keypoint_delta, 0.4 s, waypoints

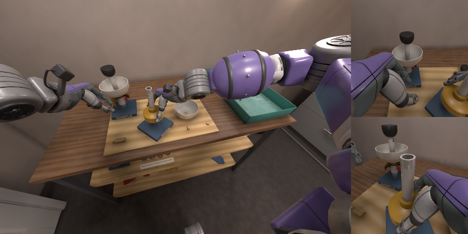R -89 337 345, -49 85 -20, -41 -2 91, 78, tips 14 0 126, 23 94 128, 6 92 126, -10 44 56. L -222 266 300, 46 85 26, 49 0 -87, 16, tips 15 -25 124, 15 -69 126, 7 -44 74, -10 -40 66. Base. Head -24 47. Camera 448, 0 73 68, 100 0 0

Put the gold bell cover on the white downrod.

R500516500494499512505500488t500499500i500501500m500499500r500500500 L500500500502500496498500504t500500500i500500500m500500499r500500500 B500500500 E500500
